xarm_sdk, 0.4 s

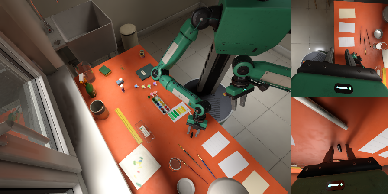R 571 -192 15, 42 -8 -91, 17 98 -1, 40. L 496 -33 295, 36 26 -90, 57 -82 0, 37. Camera 904 -344 970, -49 -18 -85, -20 98 -8
right.set_servo_cartesian([570.8, -192.4, 15.3, -179.5, 25.1, 170.1])
right.set_gripper_position(307)
left.set_servo_cartesian([496.3, -33.0, 295.4, -179.9, -26.4, 35.0])
left.set_gripper_position(286)

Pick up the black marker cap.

right.set_servo_cartesian([570.8, -192.5, 15.3, -179.5, 25.1, 170.1])
right.set_gripper_position(0)
left.set_servo_cartesian([496.4, -33.0, 295.4, -179.9, -26.3, 35.0])
